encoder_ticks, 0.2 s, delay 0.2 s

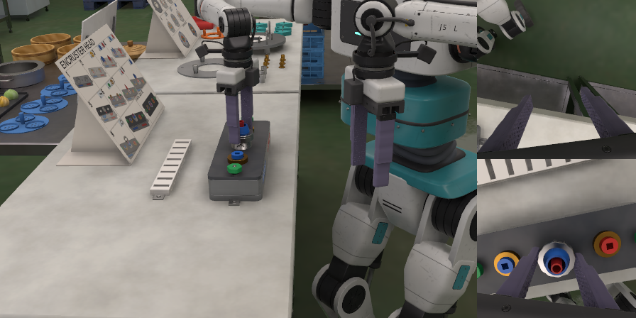R joints 93 54 -90 126 -87 91 -47, 358 -201 90, 0 0 -100, -87 -49 0, 57. L joints 113 57 -99 115 105 -94 -143, 401 250 173, 1 0 -100, 35 94 0, 80. Torso joints 359. Base. Camera 1121 940 633, -50 -76 -41, -82 57 -4
3104,2664,1023,3485,1055,3082,1510,57,3335,2698,924,3355,3246,975,419,80,359,0,0,2048

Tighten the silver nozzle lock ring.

3099,2667,1025,3486,1052,3081,2110,51,3333,2698,923,3356,3245,977,420,80,360,0,0,2048
